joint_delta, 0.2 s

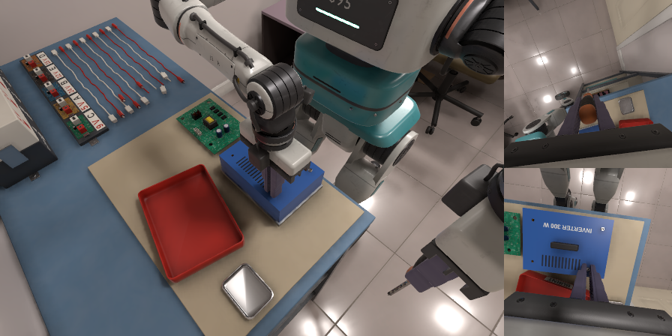R joints 94 -1 -93 86 94 -87 -92, 394 84 92, 0 0 -100, 2 100 0, 8. L joints 142 64 -125 103 114 -99 114, 406 362 253, 0 0 -100, 98 -18 0, 29. Torso joints 319. Base. Camera 615 302 614, -35 -45 -82, -74 67 -5

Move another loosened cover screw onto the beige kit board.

R492500509500491491317492 L500500500500500500500471 B500500500
